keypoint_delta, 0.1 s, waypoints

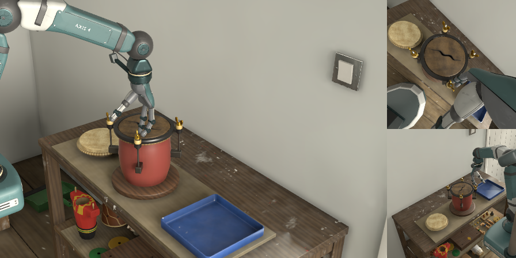R -170 744 1415, -48 80 -37, 63 60 49, 96, tips 15 -12 123, 24 106 124, 6 106 125. Base. Camera 1029, 1 47 88, 100 -2 0

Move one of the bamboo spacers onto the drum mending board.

R495500506526500471506500493t500500500i501500500m500500500 B500500500
